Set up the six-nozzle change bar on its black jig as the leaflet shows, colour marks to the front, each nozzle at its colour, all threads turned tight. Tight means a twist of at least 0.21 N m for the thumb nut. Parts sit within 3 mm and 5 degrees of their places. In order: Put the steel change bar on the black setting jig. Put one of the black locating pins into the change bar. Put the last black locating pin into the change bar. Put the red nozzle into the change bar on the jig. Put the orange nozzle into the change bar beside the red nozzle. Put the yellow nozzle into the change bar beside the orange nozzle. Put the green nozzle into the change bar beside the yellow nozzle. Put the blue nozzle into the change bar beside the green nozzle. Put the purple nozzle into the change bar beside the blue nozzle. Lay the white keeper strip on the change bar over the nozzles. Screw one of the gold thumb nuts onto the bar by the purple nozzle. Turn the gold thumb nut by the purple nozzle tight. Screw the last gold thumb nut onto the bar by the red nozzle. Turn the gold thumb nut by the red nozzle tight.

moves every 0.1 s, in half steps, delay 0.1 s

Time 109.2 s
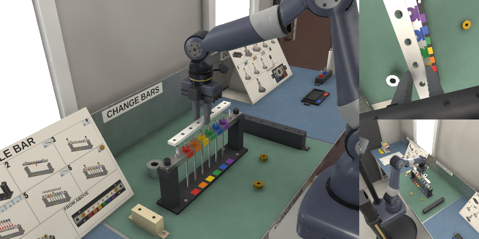C528 R508631485500600500580500440025e578536453

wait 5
R504500501
R506502500500502500500
R509502497
R510502495500502500500
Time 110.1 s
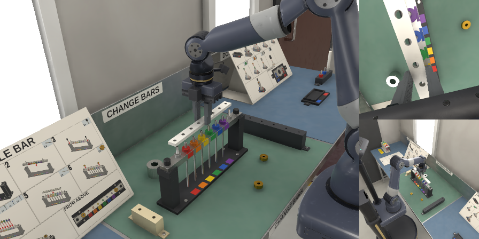C528 R509631485500600500580500440025e579535453

R509504497502502501500
R507506496500502500500
R507508498500502500500
R504510499500502500500
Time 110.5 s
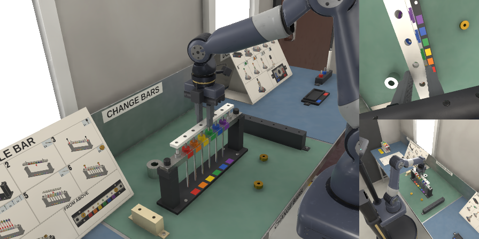C528 R510633484500600500579500439025e579535452

R502510499
R502508501
R502508501
R502510501
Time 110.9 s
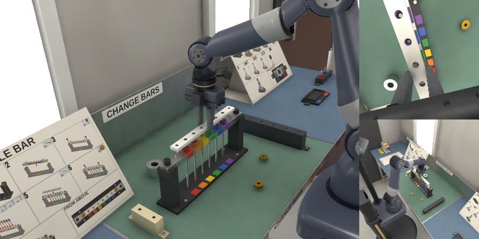C528 R511635484500600500578500438025e579535453

R502510501
R502510501
R502508501
R502508501
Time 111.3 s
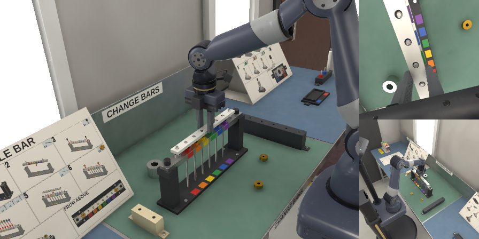C528 R511638484500600500578500438025e577536453

R502508501
R502508501
hold
hold
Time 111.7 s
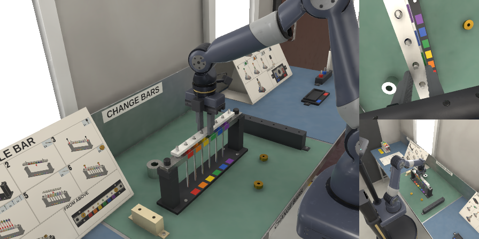C528 R511639484500600500578500438025e577536454

R502502499500500500517
hold
hold
hold
hold
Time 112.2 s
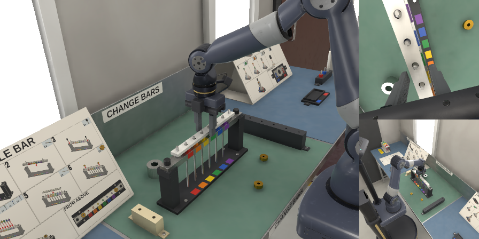C528 R511640484500600500578500438042e576536454

hold
R502482501
R506466502
R522452509500504500500
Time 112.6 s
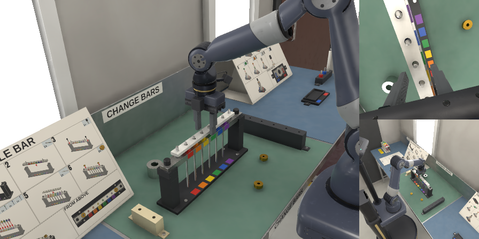C528 R511637484500600500579500438042e577536453

R547450516500510500500
R579470528500520500500
R604496537500530500503
R613518540500534500500
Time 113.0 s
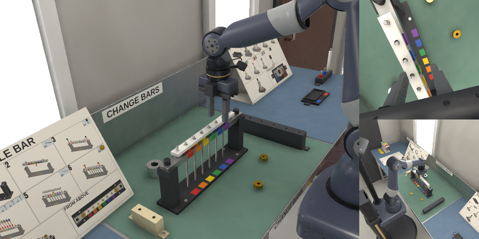C528 R523630489500600500571500430042e587532451

R615534541500536500505
R606552536500536500500
R597568533500538500500
R579586530501536498500
